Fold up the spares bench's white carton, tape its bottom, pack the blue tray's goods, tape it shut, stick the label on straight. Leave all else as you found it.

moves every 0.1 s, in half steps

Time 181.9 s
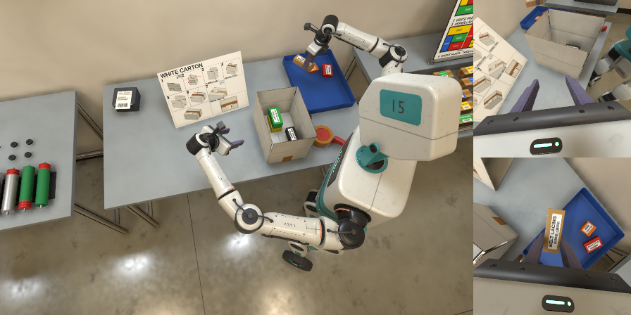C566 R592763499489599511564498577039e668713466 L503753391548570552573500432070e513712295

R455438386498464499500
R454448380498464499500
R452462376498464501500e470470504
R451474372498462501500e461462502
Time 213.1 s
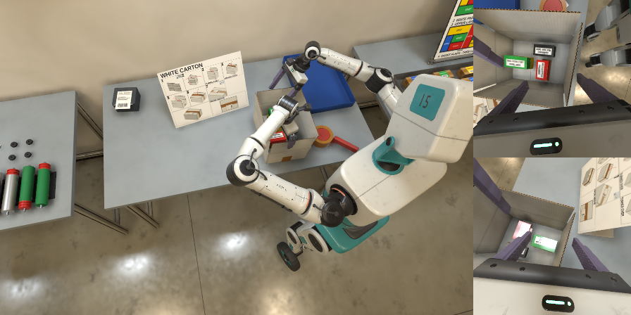C566 R551764451455587478465505594109e650718439 L556763400510598515543509410128e509693327

hold
R499498498 L498500501
R500498492 L494500510500502500500
R500500484498502501500 L490498517
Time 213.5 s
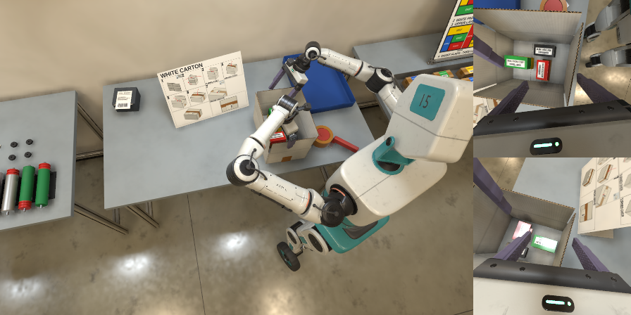C566 R551763450455587478465505594109e651718439 L555763401511598515543509410128e509693327

R502500477496502499500 L490496523505502505500
R503498474493500498500 L493492527514500507500
R506498469491500496500 L494492533521500509500
R507504463488500495500 L492494539523500510500
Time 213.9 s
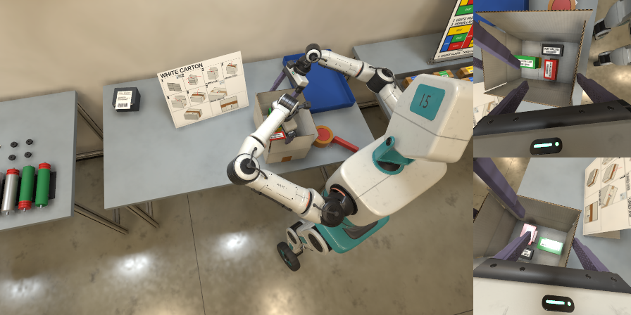C566 R552763444456586475466510594110e652719440 L554762407506597523541519411128e509692328

R507508463484500494500 L492502539523500510500
R509514464481498493500 L492510539522500511500
R508522467481498493500 L491522537514500507500
R506526469484500494500 L490532534
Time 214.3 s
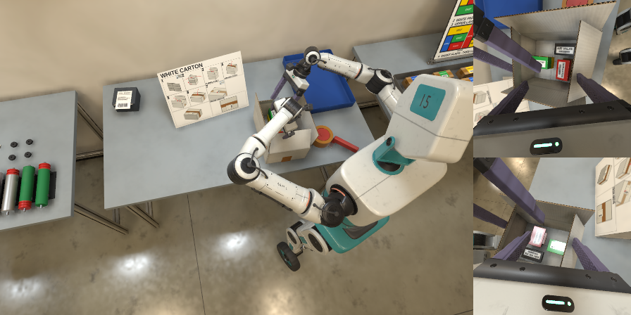C566 R553765437459585466467521592110e651721439 L552763415500593536539533414128e509693329

R506528469484500494500 L491538529e506510521
R505532474486498493500 L492540523
R506538476 L494540518501500498500
R505540480495500497500 L494540516502502493500
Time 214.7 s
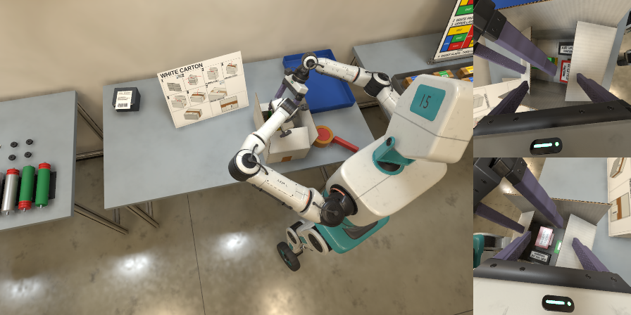C566 R554770432461583459467529590109e651725439 L551770420501593537540534415127e510696333

R503538487 L495542514494502487500
R502534491 L494546510483502484500
R503528495 L496544507477502483500
R501522498 L495540505475502484500
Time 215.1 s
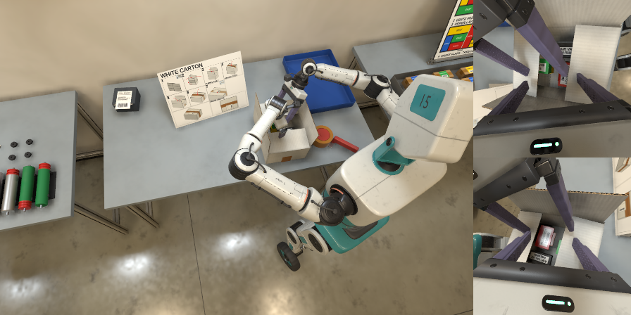C566 R554777429461582458467530590109e653729439 L550779423513595527542519411127e510703338

L497532503474500486500
R502508499 L498526501474500488500
L498518501486500493500
hold
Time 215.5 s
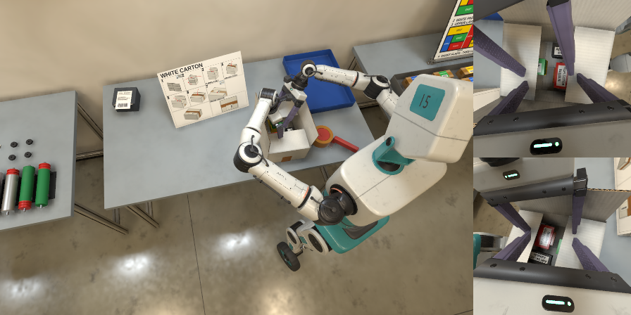C566 R555778429462582458467531589109e653730439 L550783423522597510542499409127e514708345

hold
R500464500500500500461
R502428501505502503500
R515406510518504514500 L499504498500500500500
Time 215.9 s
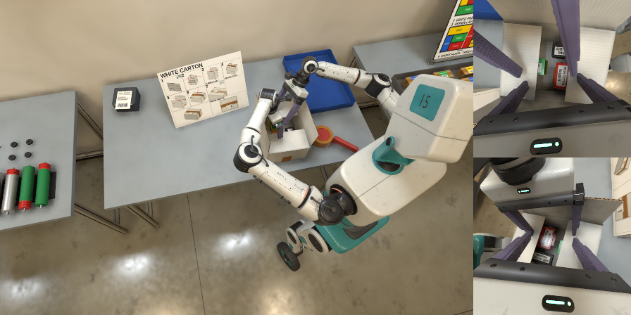C566 R555770429461583460468529590109e654726440 L550783423522597510543500409128e514708345

R536402519529508523500
R565414528531508529500
R591436530526508528500e640480514
R605460530518506522500
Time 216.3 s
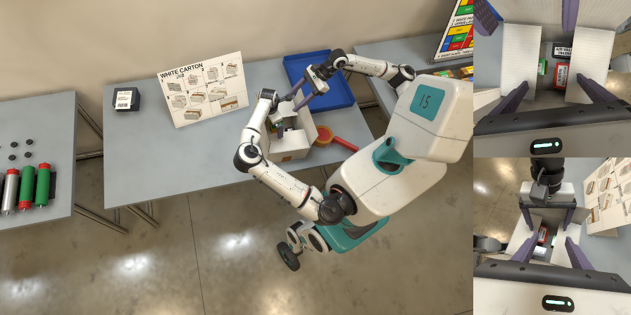C566 R569752435443580481471501596070e679719445 L550783423522597511542500409128e514708345

R612478530511506518500
R613500530504506515500
R606522526497506511500
R573548516489508507500
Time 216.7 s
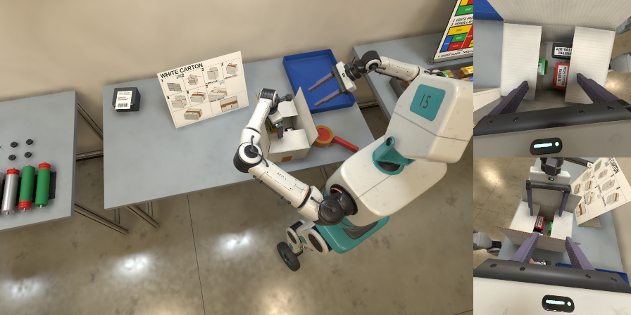C566 R593751441432573489477493597070e710723438 L550783423522597511542500409128e513708345

R533568506485508504500
R494568500488504501500
R467554494
R452528490
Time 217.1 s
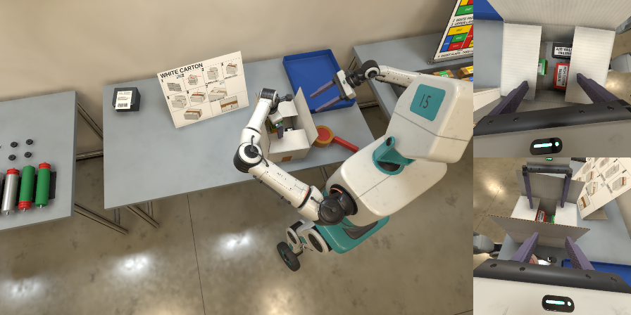C566 R594764441430570486480500598070e714728436 L550783423522597511542500409128e513707345

R446506490
R446498490
R448502491e451496517
R448510491
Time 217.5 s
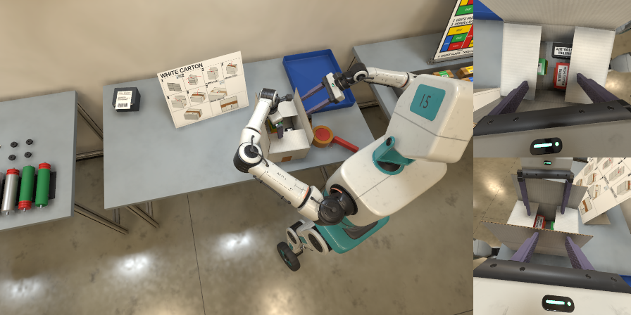C566 R582765438431571486480500598070e703729441 L550783423522597511542500409128e514707345

R448520491
R452528490500502500500
R458536490
R467540494
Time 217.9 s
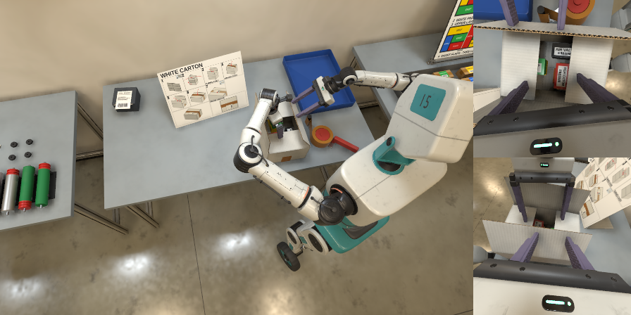C566 R572769437430570486481500598070e694731443 L550783423521597511542501409128e513707345

R476542496
R481542497
R485546498
R489558499
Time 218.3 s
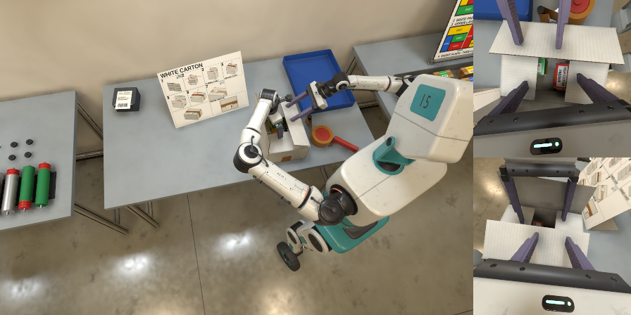C566 R567776435430570486481500598070e689734443 L550784423522597511542501409128e513708345

R494564500
R498548501
R502524501
hold
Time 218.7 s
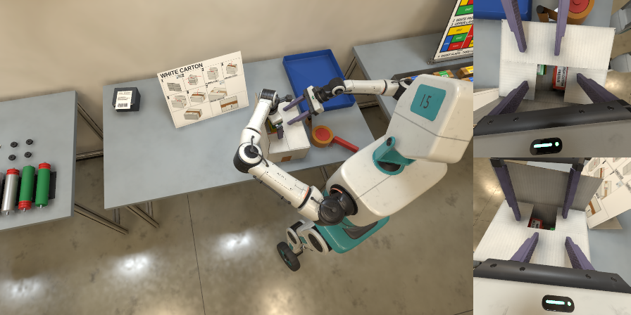C566 R566782435429569486481500598070e688737442 L550784423522597510542500409128e513708345

L499502502
L499498502500500500460
L499484502500500500460
L501464502499502498460
L502436501504504491460
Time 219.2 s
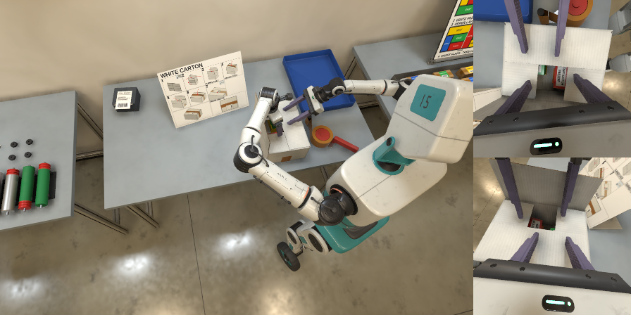C566 R566782435429569486481500598070e688738442 L550780423522597510542500409100e514706345

L504410499509506481469
L496398493516514467500
L484400488522522457500e470514448
L457412480523524453500e473524451
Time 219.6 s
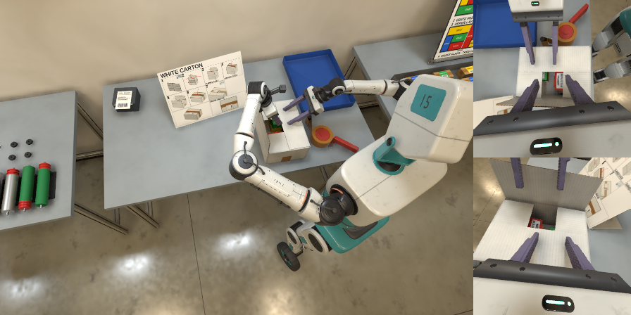C566 R566782435429569486481500598070e689738442 L549758421545588518533503405069e508706335

L434428476518524452500
L419464476512522460500
L414500480506516467500
L424532485498510478500
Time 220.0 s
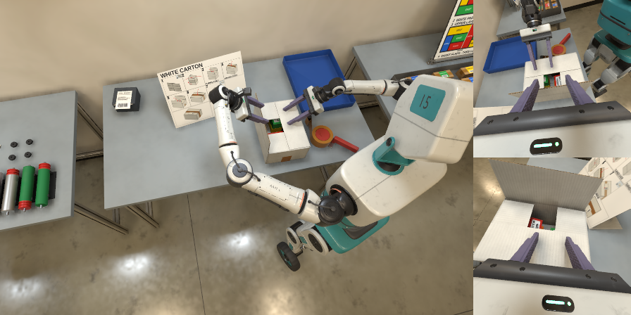C566 R566782435429569486481500598070e689738442 L532749416572568517519505402069e507713334

L443560495491502490500
L473572501
L505570505
L531544508497500505500
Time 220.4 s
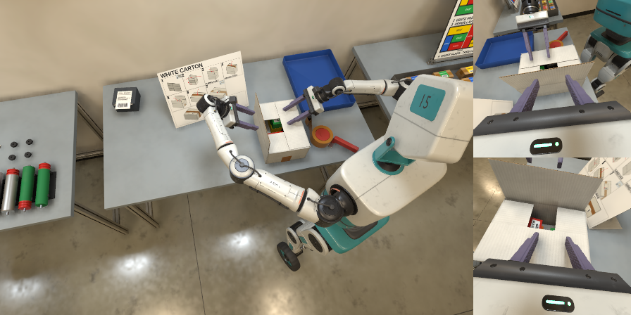C566 R566782435429569486481500598070e688738442 L526762415575565514518501402069e509720339

L546508510496500509500
L553490513496500516500
L553494511494498524500e496462493
L553504511496500530500
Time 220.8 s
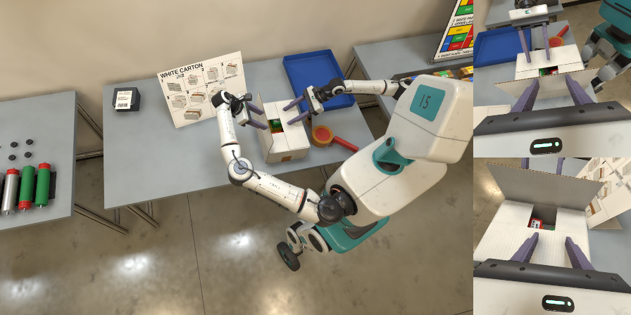C566 R565782435429569486481500598070e688738442 L537762417566574512519499402069e507716336

R506522500 L554512510496502530500
L560522501493498529500
L565532487493494529500
L562538477491488529500
